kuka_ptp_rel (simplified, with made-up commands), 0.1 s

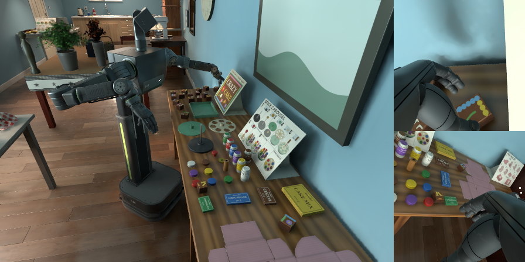R joints 125 104 -114 134 -108 71 -148, 392 -377 289, 0 0 -100, 100 0 0, 81, tips 13 -10 103, 18 89 104, 3 90 105, -11 90 102, -24 88 86. L joints -37 65 36 51 73 -42 32, 243 798 76, 21 -16 -96, -23 -97 11, 50, tips 13 -8 104, 20 -71 106, 5 -71 105, -8 -34 56, -18 -33 50. Torso joints 779. Base. Camera 1009 -1019 806, -42 74 -53, 87 50 2

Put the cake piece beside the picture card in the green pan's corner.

L: GRIP(50.5)
